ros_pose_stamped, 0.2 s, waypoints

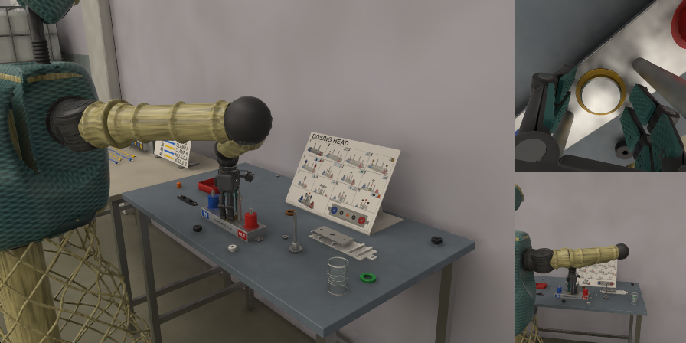R 505 -306 55, -1 -1 -100, -85 -52 1, 64. Base. Camera -377 -1515 668, 61 73 -30, 76 -65 -4
pose: {position: {x: 0.5051, y: -0.3062, z: 0.0546}, orientation: {x: 0.873, y: -0.488, z: -0.002, w: 0.006}}
gripper: {position: 0.0642}
base: {forward: 0.0000, left: 0.0000, turn_left: 0.000}

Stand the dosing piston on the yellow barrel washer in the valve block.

pose: {position: {x: 0.5057, y: -0.3058, z: 0.0784}, orientation: {x: 0.873, y: -0.488, z: -0.002, w: 0.005}}
